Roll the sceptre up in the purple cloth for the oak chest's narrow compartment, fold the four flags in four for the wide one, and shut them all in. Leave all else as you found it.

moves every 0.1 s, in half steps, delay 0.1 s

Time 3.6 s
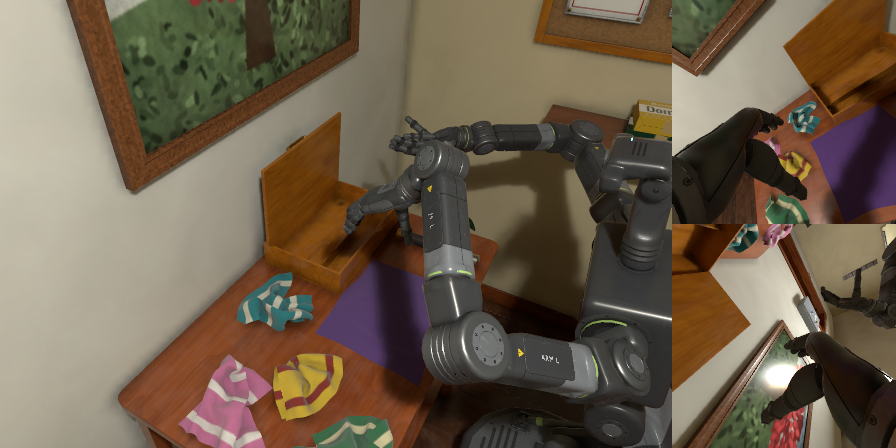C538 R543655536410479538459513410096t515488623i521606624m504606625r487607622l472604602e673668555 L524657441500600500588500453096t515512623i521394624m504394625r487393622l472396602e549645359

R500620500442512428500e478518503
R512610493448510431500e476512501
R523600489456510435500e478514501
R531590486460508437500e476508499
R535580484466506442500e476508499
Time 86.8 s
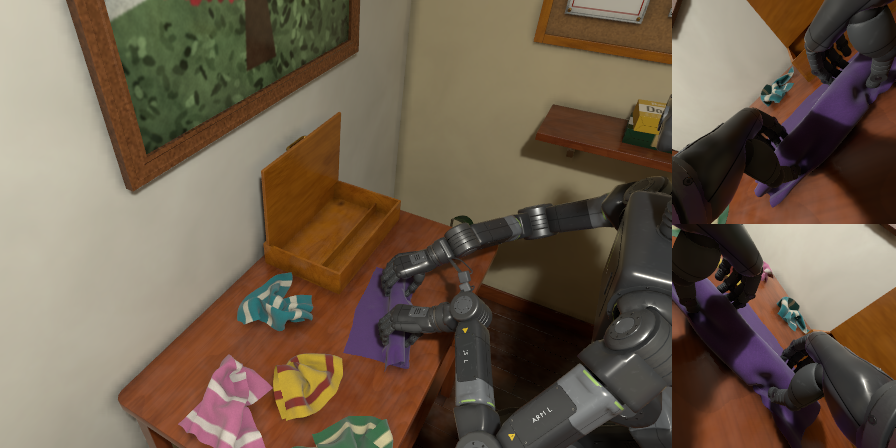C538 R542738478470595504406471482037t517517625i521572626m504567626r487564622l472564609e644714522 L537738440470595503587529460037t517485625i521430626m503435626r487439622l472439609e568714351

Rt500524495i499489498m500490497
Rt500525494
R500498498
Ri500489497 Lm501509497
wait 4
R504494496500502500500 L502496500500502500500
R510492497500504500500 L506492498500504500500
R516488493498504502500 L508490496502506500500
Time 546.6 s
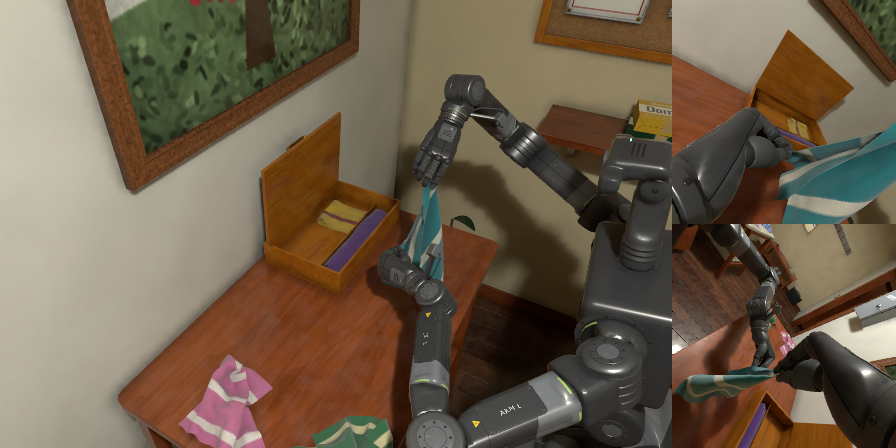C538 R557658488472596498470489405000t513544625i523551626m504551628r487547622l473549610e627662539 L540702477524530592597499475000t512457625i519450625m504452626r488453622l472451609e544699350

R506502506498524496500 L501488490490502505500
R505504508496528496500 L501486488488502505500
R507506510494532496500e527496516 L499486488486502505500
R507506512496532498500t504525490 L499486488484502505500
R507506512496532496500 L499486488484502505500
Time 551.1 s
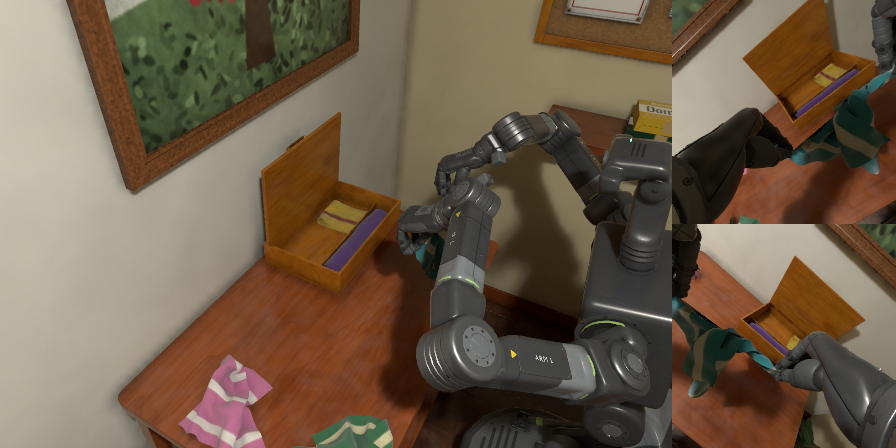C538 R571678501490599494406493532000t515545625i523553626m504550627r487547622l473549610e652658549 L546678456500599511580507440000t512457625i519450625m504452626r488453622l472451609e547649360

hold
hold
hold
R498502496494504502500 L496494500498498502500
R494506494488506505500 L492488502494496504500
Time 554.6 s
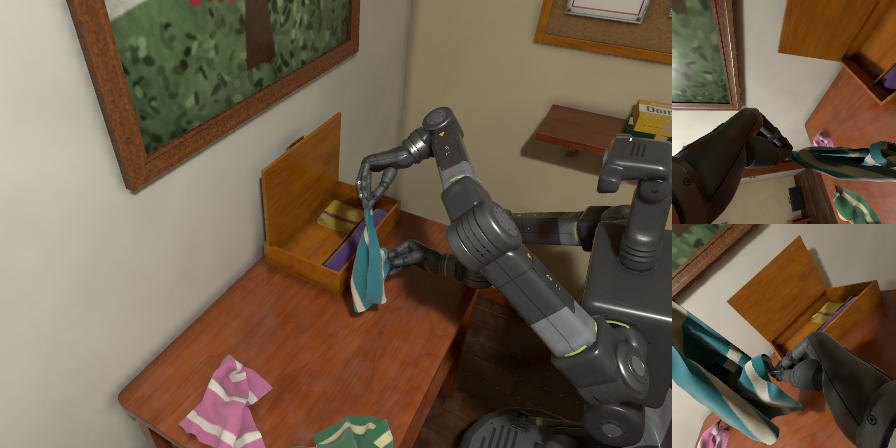C538 R531705469406524477476499597000t515545625i523552626m504550627r487547622l473549610e616719521 L519657466468574441592509461000t513457625i519449626m504452626r488453622l472451609e564631407

hold
Rt502519492i497488495m500494495r500503500l499502500
Rt501501498i498501499m500507499r500511501l498512501
Rt501484500i499514500m500516499r499519500l499518501
Rt502480500i499517499m501519499r500520500l499521500
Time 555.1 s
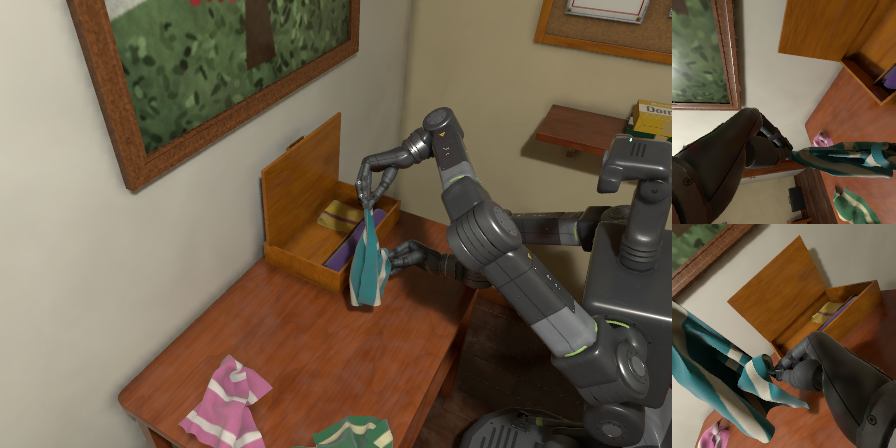C538 R532705469406524477476499597000t514546625i522554627m503551627r487550622l472552610e616719521 L519657466468574441592509461000t513457625i519449626m504452626r488453622l472451609e564631407

Rt501474499i499518498m501518498l501513499
Rt500486500i499513498m501512499r501508499l502506499
Rt499494500i499508498m501508499l501503499
hold
Rt500506500i500503500m500503500l500501500
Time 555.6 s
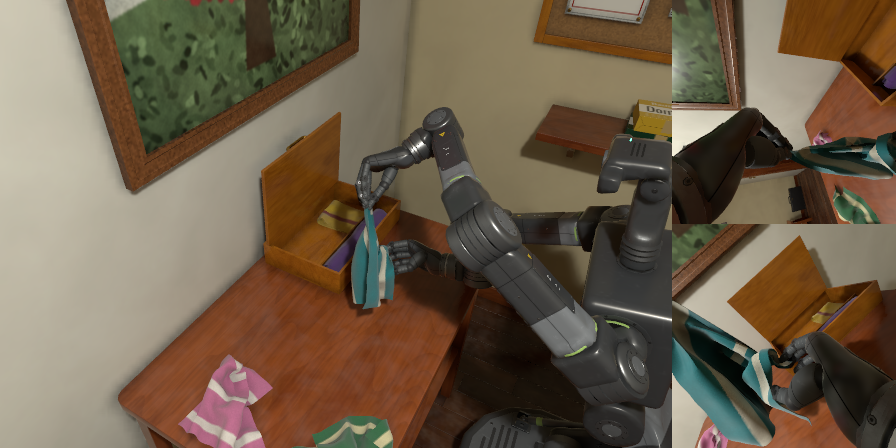C538 R532705469406524477476499597039t515521624i521575624m504574625r487571621l473572610e616719521 L519657466468574441592509461000t513457625i519449626m504452626r488453622l472451609e564631407

Rt501513498i500496501m500498500r500499500
Rt502519496i500491501m500494500l500499500
Rt502520494i500488499m500493499
Ri500491499m500495500l500498500
Rt500504499i500496499m500497500r500497500l500497500
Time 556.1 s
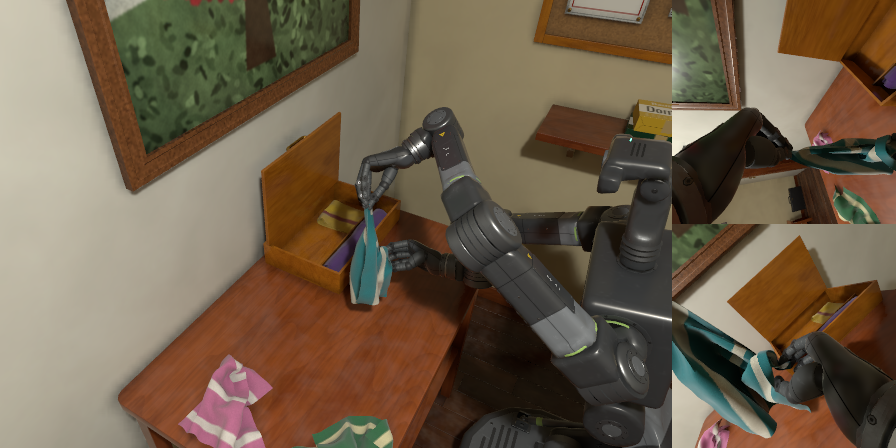C538 R532705469406524477476499597016t516539621i521570625m504571624r488570621l472572609e616719521 L519657466468574441592509461000t513457625i519449626m504452626r488453622l472451609e564631407

Rt499495503i500501501m500499501
Rt499492504r500496500l500497500
Rt499493503i500502501l500497500
Rt499495501m500499500r500497500l500497500
Rt499484502i500503501m500502501r500505500l500505500
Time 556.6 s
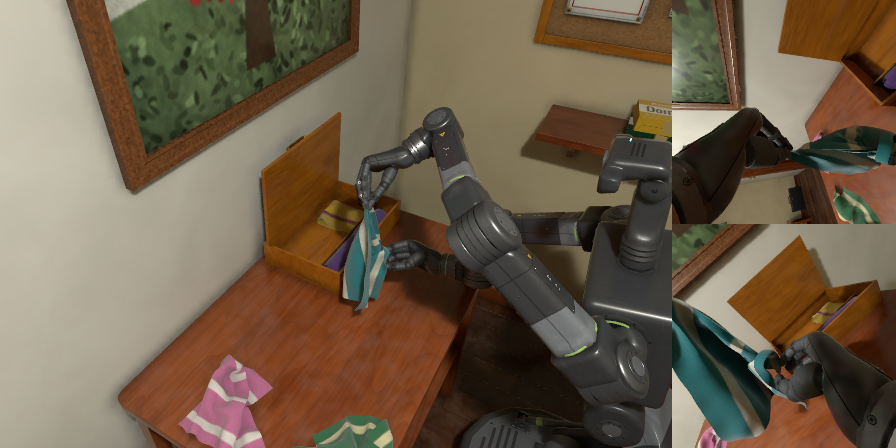C538 R532705469406524477476499597015t516538622i521568625m504569625r488566621l472568609e616719521 L519657466468574441592509461000t513457625i519449626m504452626r488453622l472451609e564631407

R504498500
R512498501e506510500
R520498503i500501500e512520499
R530498506t500499500e520530497
R538498508e526536498
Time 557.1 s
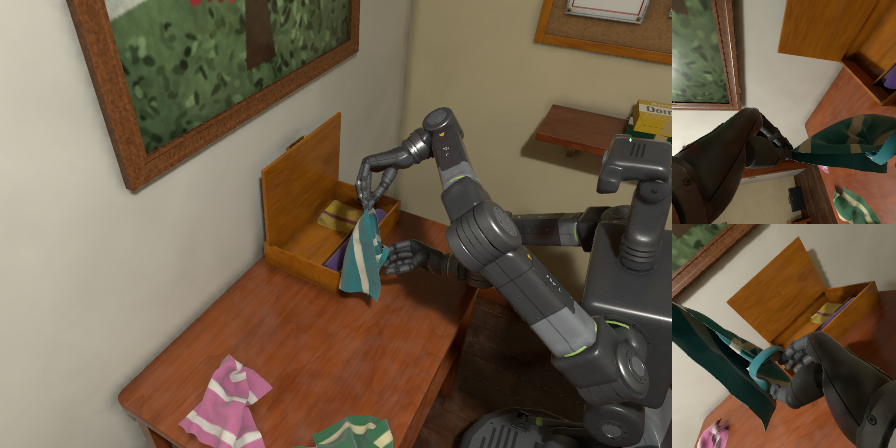C538 R534705470406524477476499597033t515523624i521570626m504570626r488571621l472573609e617721521 L519657466468574441592509461000t513457625i519449626m504452626r488453622l472451609e564632407

R540496508e528536498
R540498508e526526502
R540498508e528528500
R538498508e526530498
R530498506e520520499
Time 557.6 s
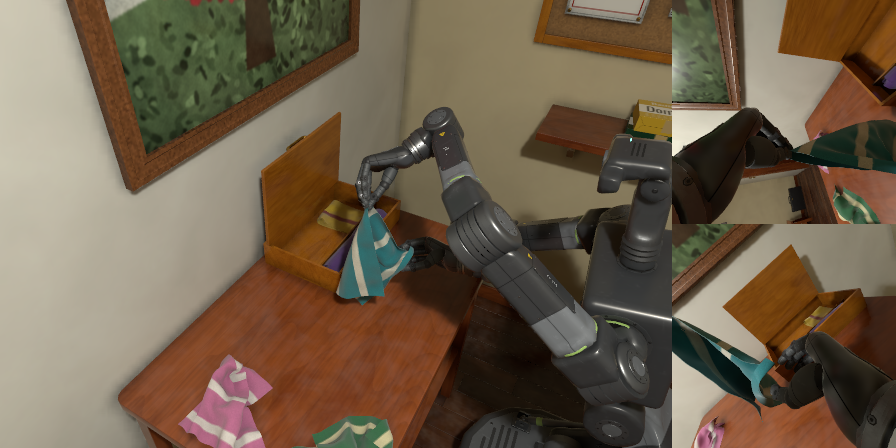C538 R543705472406524476476499597033t515523624i521571626m504571626r488571621l472573609e624729521 L519657466468574441592509461000t513457625i519449626m504452626r488453622l472451609e564631407

R520498503
R510498501
hold
hold
hold
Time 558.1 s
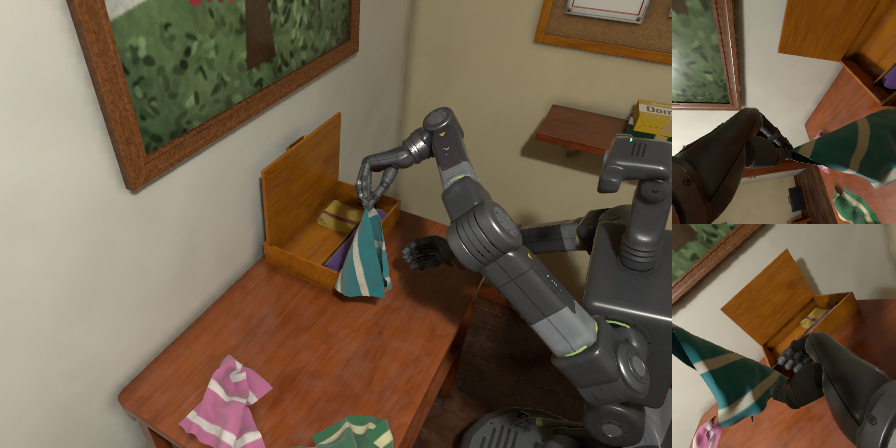C538 R548705473406524477476499597033t515523624i521571626m504571626r488571621l472573609e628732521 L519657466468574441592509461000t513457625i519449626m504452626r488453622l472451609e564632407

hold
hold
hold
hold
hold
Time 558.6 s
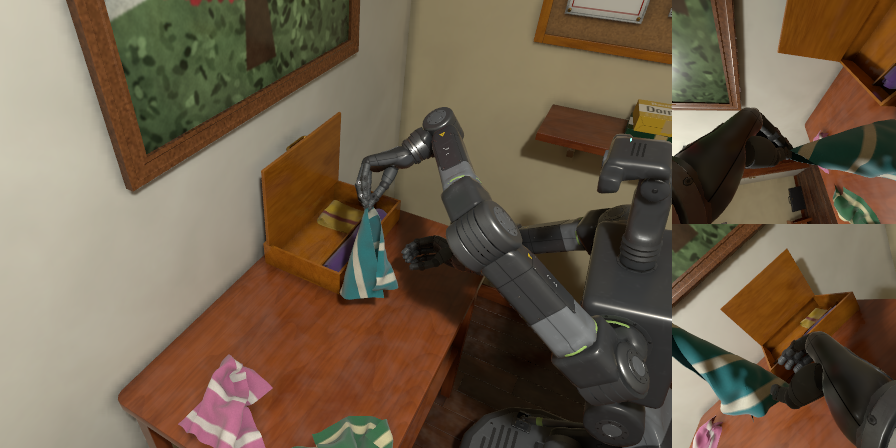C538 R548705473406524477476499597033t515523624i521571626m504571626r488571621l472573609e627732521 L519657466468574441592509461000t513457625i519449626m504452626r488453622l472451609e564632407

hold
hold
hold
hold
hold
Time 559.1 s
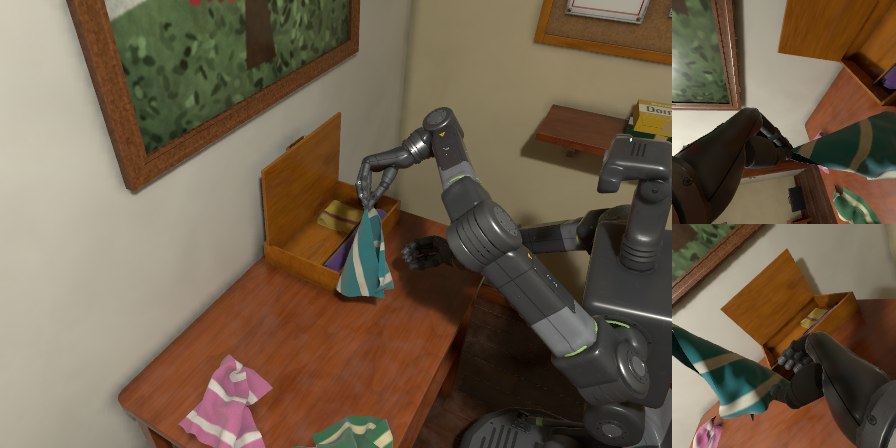C538 R548705473406524477476499597033t515523624i521571626m504571626r488571621l472573609e627732521 L519657466468574441592509461000t513457625i519449626m504452626r488453622l472451609e564632407

hold
hold
hold
hold
hold
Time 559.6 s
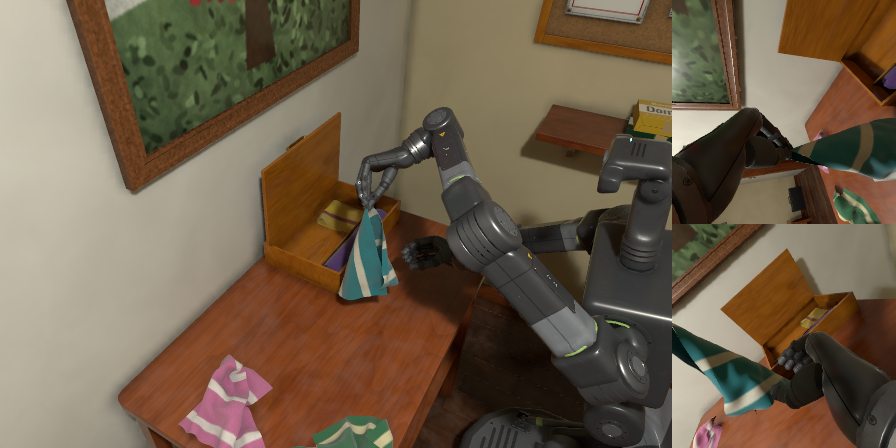C538 R548705473406524476476499597033t515523624i521571626m504571626r488571621l472573609e627732521 L519657466468574441592509461000t513457625i519449626m504452626r488453622l472451609e564632407

hold
hold
hold
hold
hold
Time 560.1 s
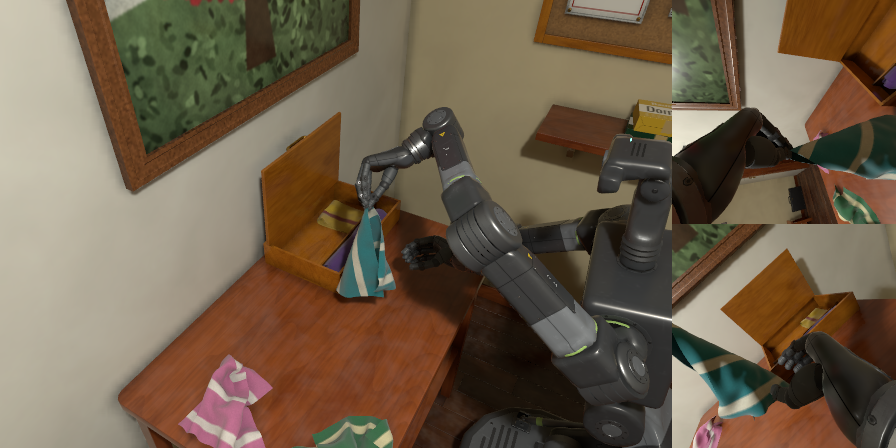C538 R548705473406524476476499597033t515523624i521571626m504571626r488571621l472573609e627732521 L519657466468574441592509461000t513457625i519449626m504452626r488453622l472451609e564632407

hold
hold
hold
hold
hold
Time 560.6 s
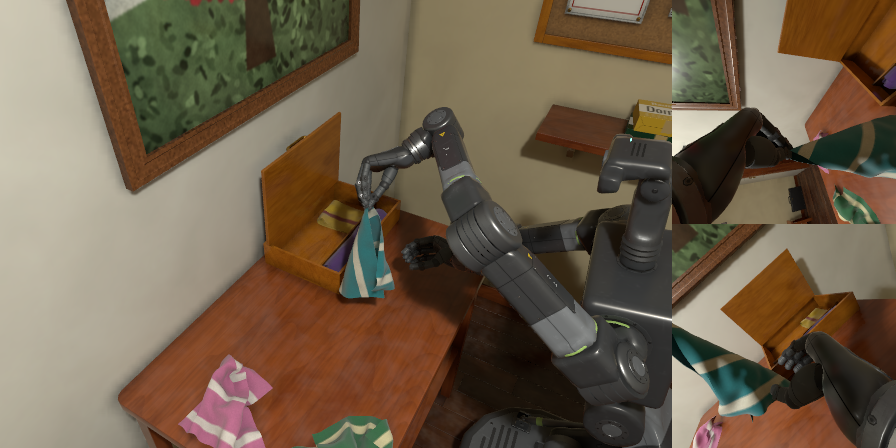C538 R548705473406524477476499597033t515523624i521571626m504571626r488571621l472573609e627732521 L519657466468574441592509461000t513457625i519449626m504452626r488453622l472451609e564632407

hold
hold
hold
hold
hold
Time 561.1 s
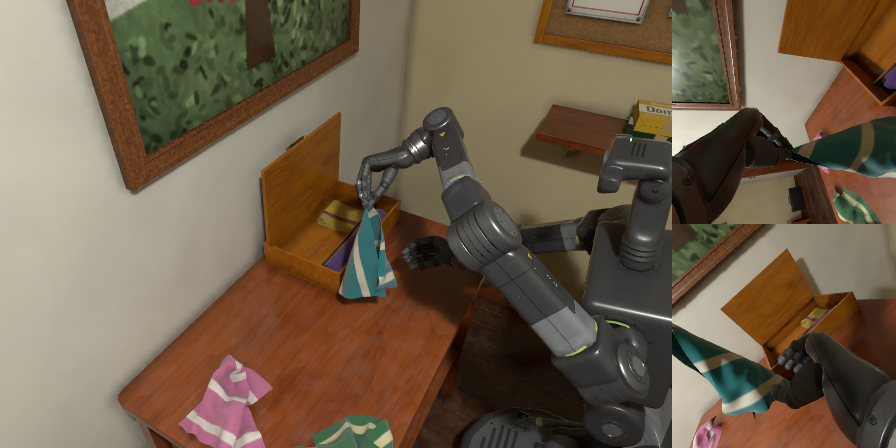C538 R548705473406524477476499597033t515523624i521571626m504571626r488571621l472573609e627732521 L519657466468574441592509461000t513457625i519449626m504452626r488453622l472451609e564632407

hold
hold
hold
hold
hold
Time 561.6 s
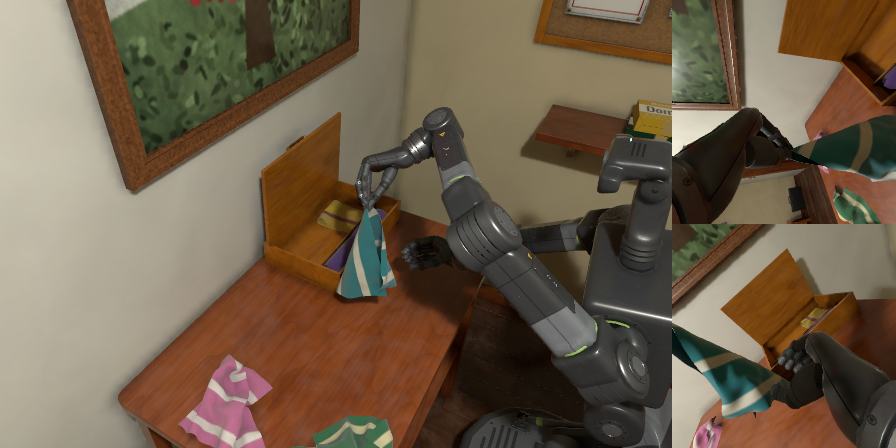C538 R548705473406524477476499597033t515523624i521571626m504571626r488571621l472573609e627732521 L519657466468574441592509461000t513457625i519449626m504452626r488453622l472451609e564632407

hold
hold
hold
hold
hold
hold
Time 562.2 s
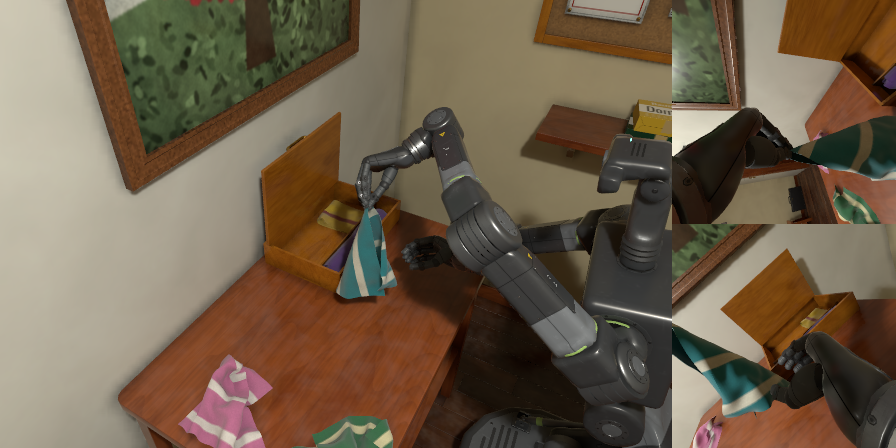C538 R548705473406524477476499597033t515523624i521571626m504571626r488571621l472573609e627732521 L519657466468574441592509461000t513457625i519449626m504452626r488453622l472451609e564632407

hold
hold
hold
hold
hold
hold
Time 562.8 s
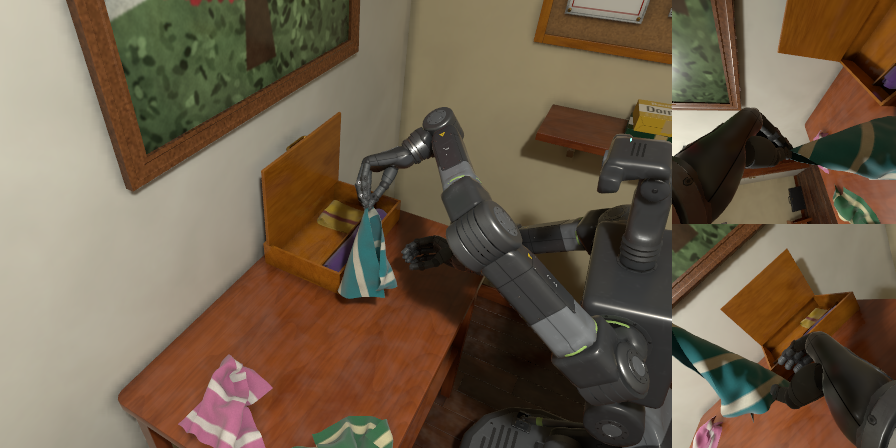C538 R548705473406524477476499597033t515523624i521571626m504571626r488571621l472573609e627732521 L519657466468574441592509461000t513457625i519449626m504452626r488453622l472451609e564632407

hold
hold
hold
hold
hold
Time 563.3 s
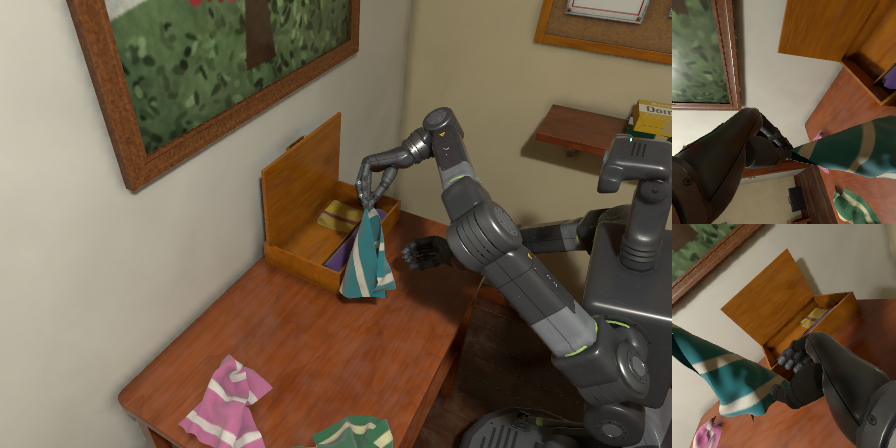C538 R548705473406524477476499597033t515523624i521571626m504571626r488571621l472573609e627732521 L519657466468574441592509461000t513457625i519449626m504452626r488453622l472451609e564632407

hold
hold
hold
hold
hold
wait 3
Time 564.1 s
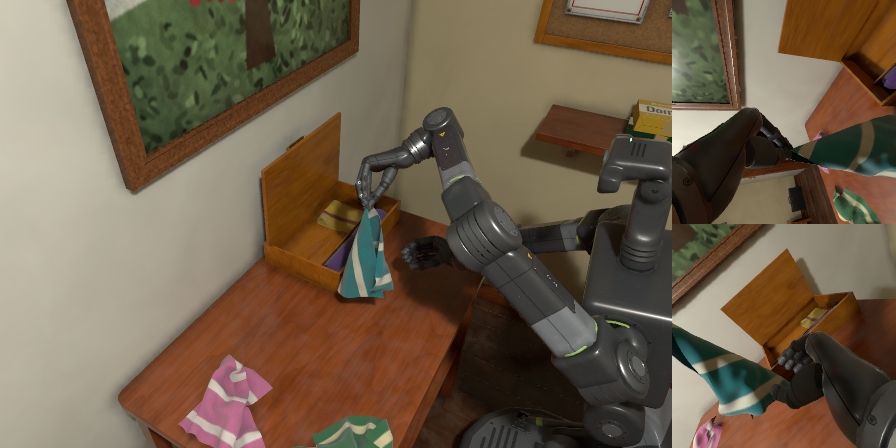C538 R548705473406524477476499597033t515523624i521571626m504571626r488571621l472573609e627732521 L519657466468574441592509461000t513457625i519449626m504452626r488453622l472451609e564632407

hold
hold
hold
hold
hold
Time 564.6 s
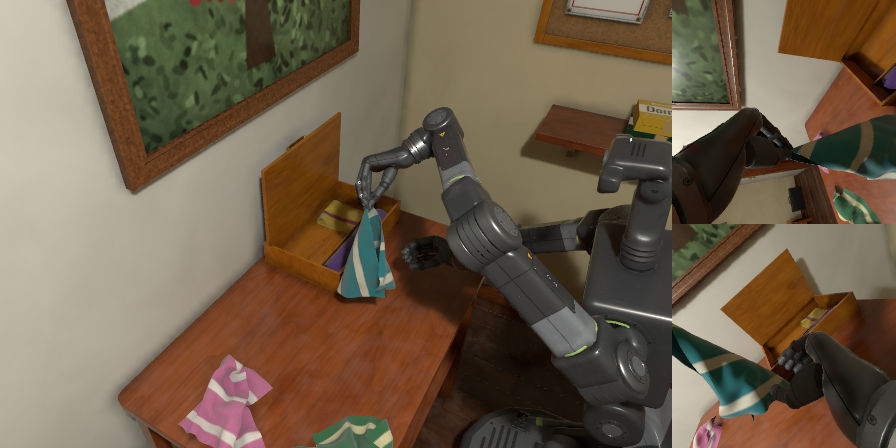C538 R548705473406524477476499597033t515523624i521571626m504571626r488571621l472573609e627732521 L519657466468574441592509461000t513457625i519449626m504452626r488453622l472451609e564632407

hold
hold
hold
hold
hold
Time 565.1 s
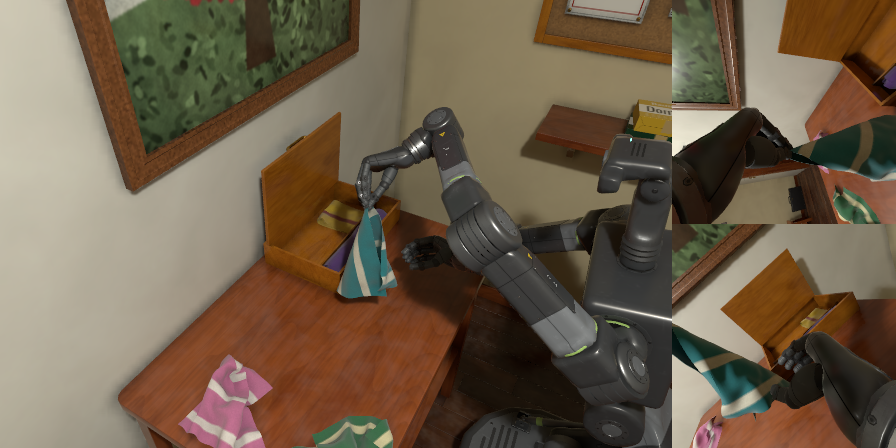C538 R548705473406524477476499597033t515523624i521571626m504571626r488571621l472573609e627732521 L519657466468574441592509461000t513457625i519449626m504452626r488453622l472451609e564632407

hold
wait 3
R502496496500502500500 L502496496504494500500
R502494494500504500500 L500494494508490498500
R504492492500504500500 L498492494512486499500
R504492492500506500500e489512477 L498492492516482499500
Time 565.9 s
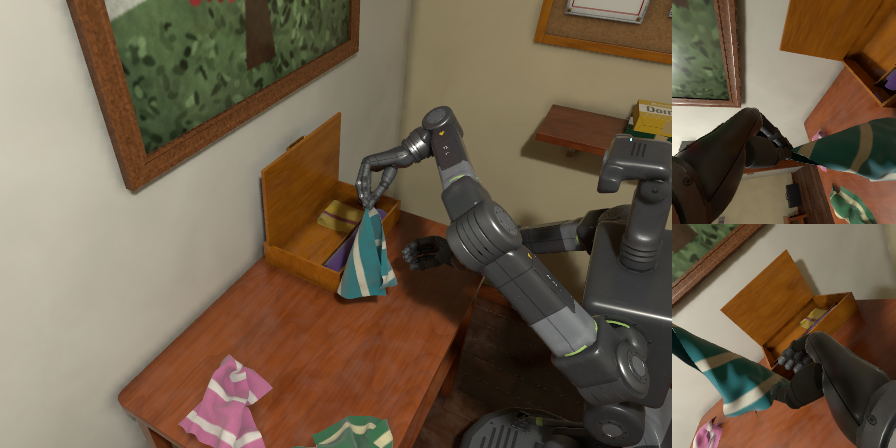C538 R548705473406524478477500597033t515523624i521571626m504571626r488571621l472573609e626732520 L519657466470576442593510465000t513457625i519449626m504452626r488453622l472451609e564632407

R505490490500506500500e490518469 L498490492518478499500
R505490490500508500500e490514469 L499490490518478497500
R505490490500508500500e487506475 L499490490518478497500
R507490488500506500500 L499490490518478499500
R505492488500506500500 L498490492516478499500e510494503
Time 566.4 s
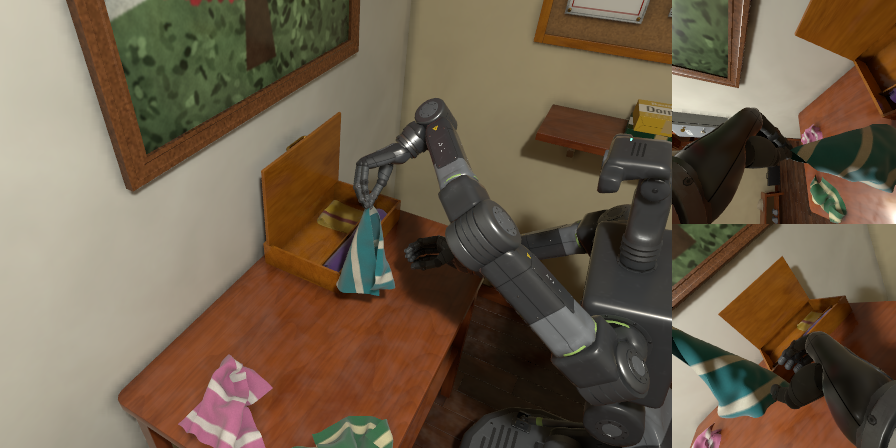C538 R549703471404524483483500599033t515523624i521571626m504571626r488571621l472573609e624734514 L519655464482585450598512485000t513457625i519449626m504453626r488453622l472451609e564632408

R505490490500506500500 L500490492516478499500e514488501
R505490490500508500500 L501490490518478499500e508492498
R505490490500508500500 L499492490518480499500
R503490486500506500500 L497492490518480499500
R500500500500500500500 L502502502494506500500
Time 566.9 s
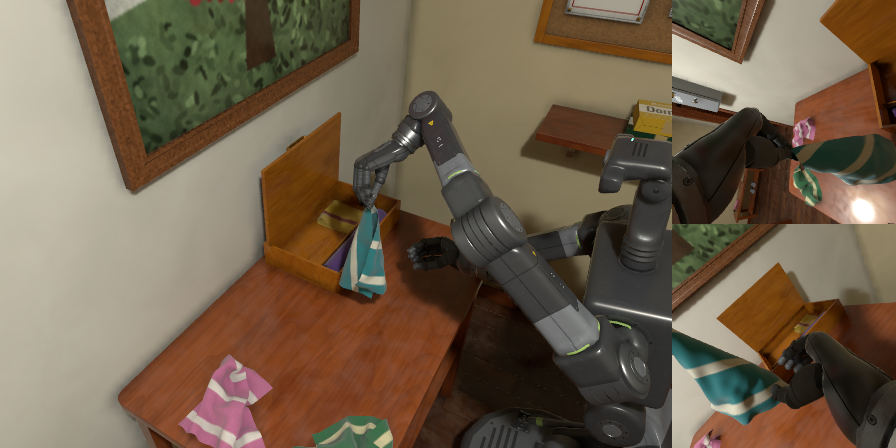C538 R550701469404524488488500599033t515523624i521571626m504571626r488571621l472573609e620734509 L519654463492592462599512506000t513457625i519449626m504453626r488453622l472451609e565630408

hold
R502498500 L504502504
hold
hold
hold
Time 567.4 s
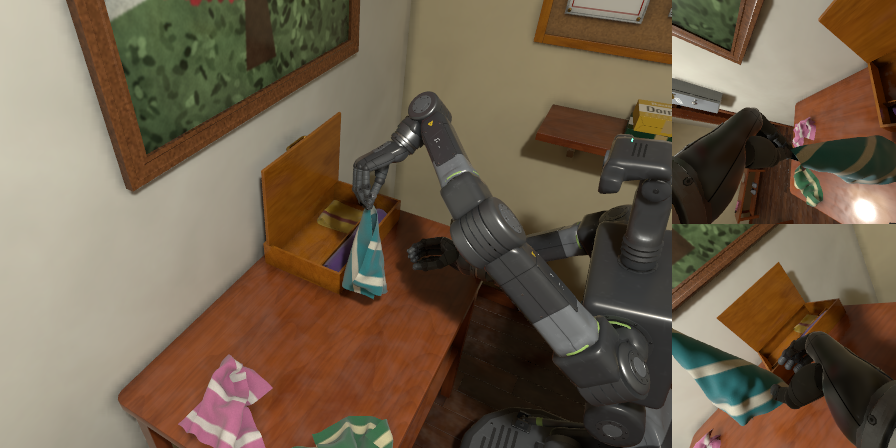C538 R550701469404524488488500599033t515523624i521571626m504571626r488571621l472573609e620734510 L518654463491591460599511503000t513457625i519449626m504453626r488453622l472451609e565631408

R502492500 L502492498e494504500
R502476500e504478500 L504474498502500502500e486506501
R504456498502500502500e510458499 L506456496e492494504
R506446496e512446499 L508444495e504476508
R504446496e512446499 L506444496e511470513
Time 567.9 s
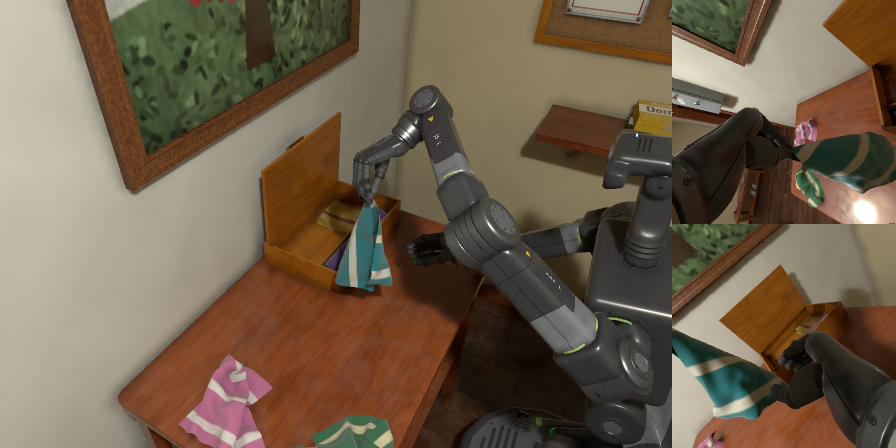C538 R550696469404524488488499599033t515523624i521571626m504571626r488571621l472573609e620729509 L518649463490592461599512503000t513457625i519449626m504453626r488453622l472451609e564630408

R502452500e512448499 L502452500e511472515
R500462502e514454501 L498464502e509476513
R498468502498500498500e516458501 L496468502e507476510
R498476500e520460501 L498478502e502478506
R500490498e516476503 L500492500500500500500
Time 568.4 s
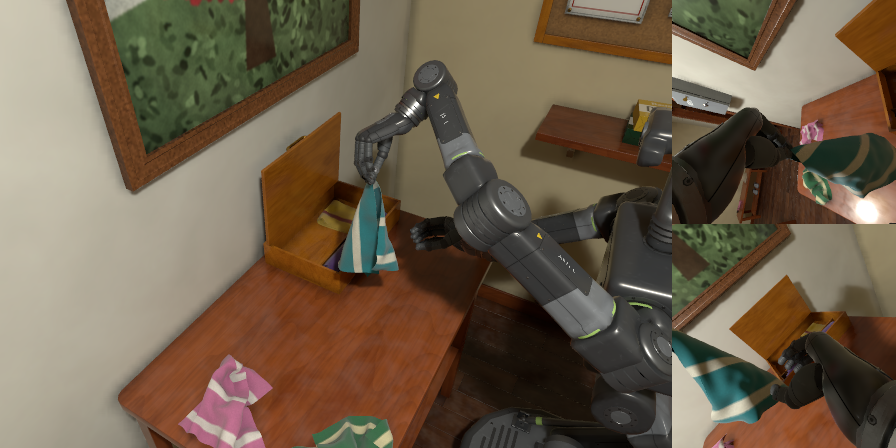C538 R550685469404524488488500599033t515523624i521571626m504571626r488571621l472573609e624716509 L519637463490591461599512503000t513457625i519449626m504453626r488453622l472451609e567623411

hold
hold
L500496498
L502496498500500500500
hold
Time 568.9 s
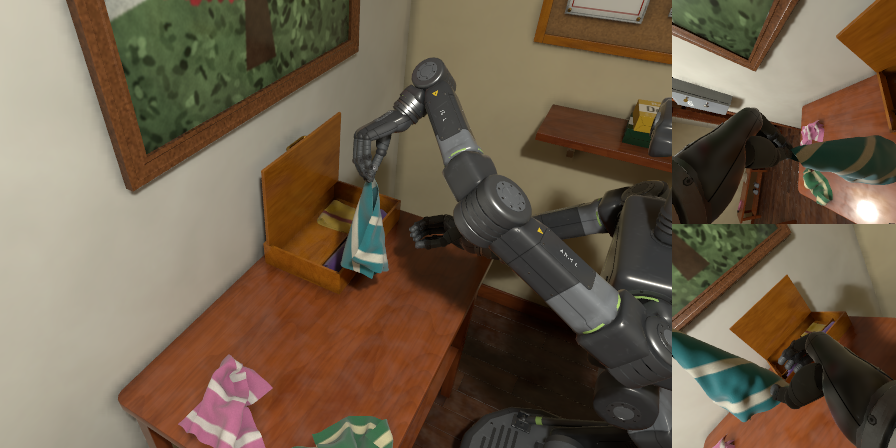C538 R549684469404524488488500599033t515523624i521571626m504571626r488571621l472573609e626713510 L518637463490591460599512503000t513457625i519449626m504453626r488453622l472451609e566621411

hold
hold
hold
hold
hold
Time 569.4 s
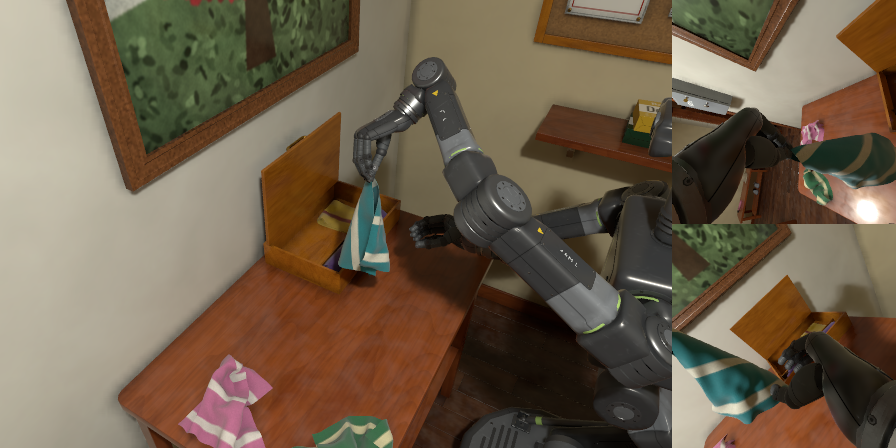C538 R550684469404524488488500599033t515523624i521571626m504571626r488571621l472573609e626713510 L518637463491591460599512503000t513457625i519449626m504453626r488453622l472451609e566621411

hold
hold
hold
hold
hold
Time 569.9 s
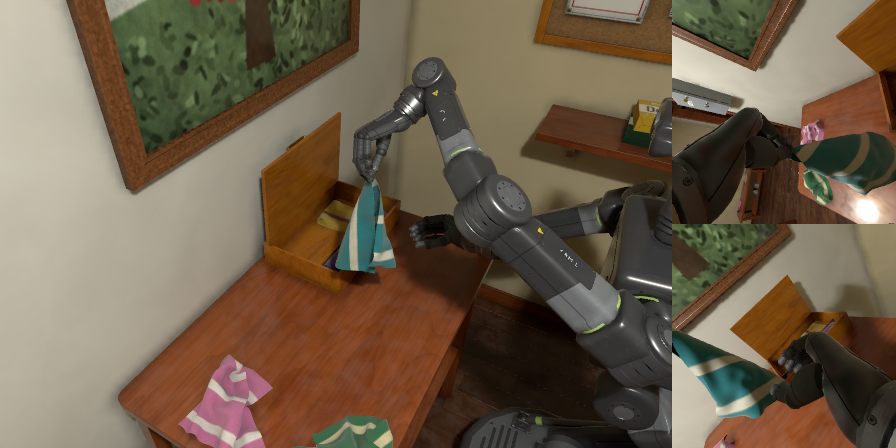C538 R550684469404524488488500599033t515523624i521571626m504571626r488571621l472573609e626713510 L518637463491591460599512503000t513457625i519449626m504453626r488453622l472451609e566621411

hold
hold
hold
hold
hold
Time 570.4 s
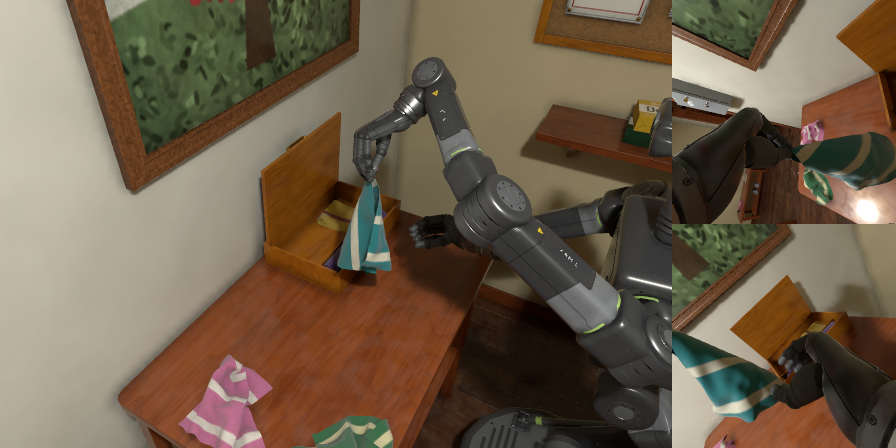C538 R550684469404524488488500599033t515523624i521571626m504571626r488571621l472573609e626713510 L518637463491591460599512503000t513457625i519449626m504453626r488453622l472451609e566621411

hold
hold
hold
hold
hold
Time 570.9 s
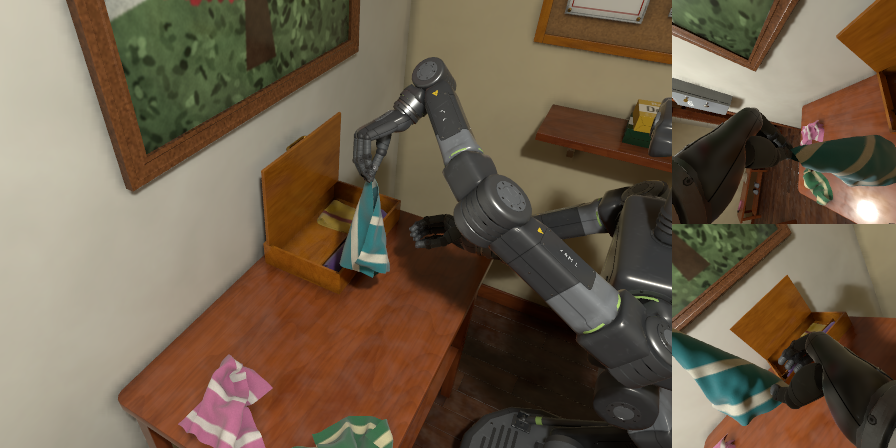C538 R550684469404524488488500599033t515523624i521571626m504571626r488571621l472573609e626713510 L518637463491591460599512503000t513457625i519449626m504453626r488453622l472451609e566621411

hold
hold
hold
hold
hold
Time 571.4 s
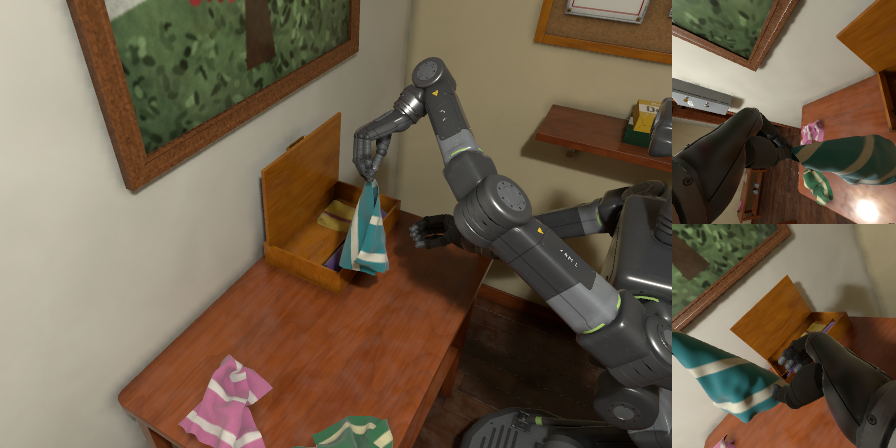C538 R550684469404524488488500599033t515523624i521571626m504571626r488571621l472573609e626713510 L518637463491591460599512503000t513457625i519449626m504453626r488453622l472451609e566621411

hold
R502498498500502500500 L502498496502496500500
R502498494500504500500 L502498494506490500500e504494500
R503498490500504500500 L500498492510484501500
R505498488500506500500 L501498490514478503500e508488498
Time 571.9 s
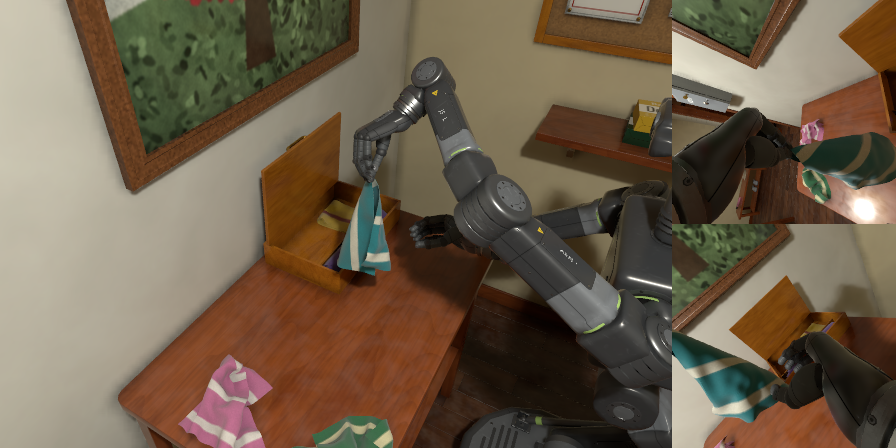C538 R550684469404524490489500599033t515523624i521571626m504571626r488571621l472573609e625713509 L518637462492592462599512507000t513457625i519449626m504453626r488453622l472451609e567621411

R505500488500506500500e491508477 L501502490516476503500e508488496
R505498488500506500500e496512474 L501500490514478503500e506488496
R503500488500508500500e496514470 L501500490514478501500e504490496
R503500488500508502500e496514470 L503498490516478501500e504490496
R503500488500506502500e498514472 L501500490516478503500e504492496
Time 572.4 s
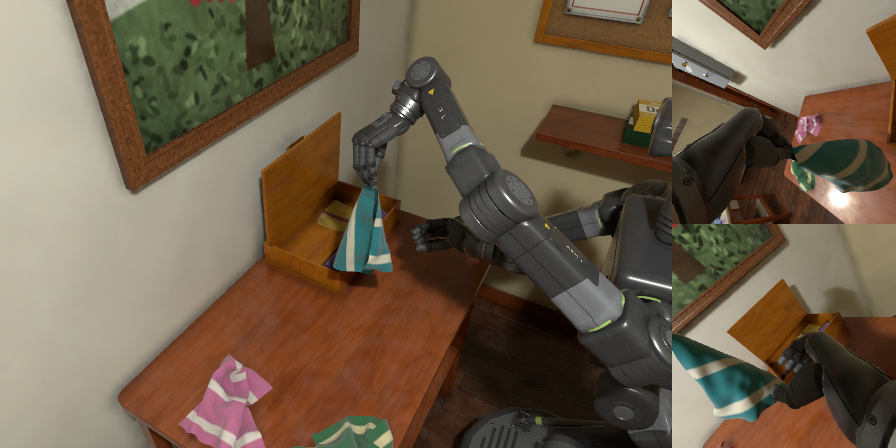C538 R550684466403525495495500600033t515523624i521571626m504571626r488571621l472573609e623715503 L518638461497596473595511528000t513457625i519449626m504453626r488453622l472451609e568618409

R505498488500506500500e498514472 L501500490514476503500e506492496
R505498490500506500500e498512470 L503500490512476503500e508490502
R505500490500506500500e500512472 L502500492510476503500e512492507
R503500490500506500500 L502500492508476504500e511492509
R503500488500506500500 L502498494506474506500e517492515
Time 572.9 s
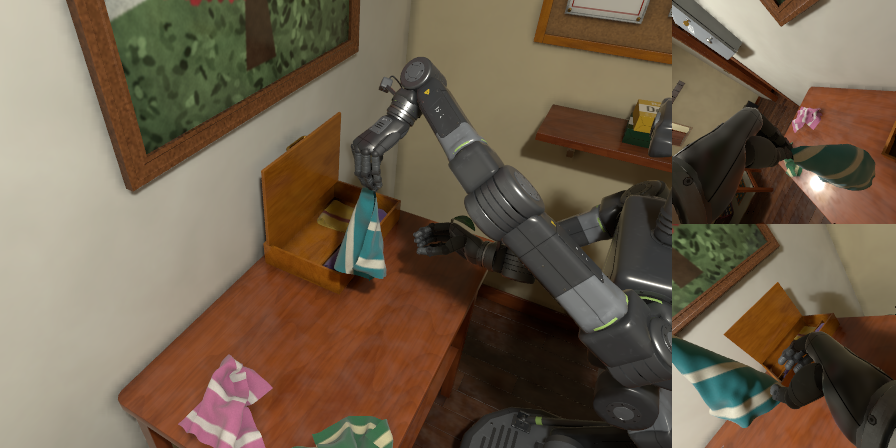C538 R551685464403524501501500600033t515523624i521571626m504571626r488571621l472573609e623719495 L518639459499599484587509549000t513457625i519449626m504453626r488453622l472451609e570615409

R503500488500506500500 L502500492506472506500e519492519
R505498490500506502500 L504500494506474504500e519496519
R505498490500506500500e495504480 L502500492506474504500e519498521
R503498490500506500500e499508476 L502500494504474504500e521498523
R503498490500506500500e502510472 L504500494504474504500e520500525
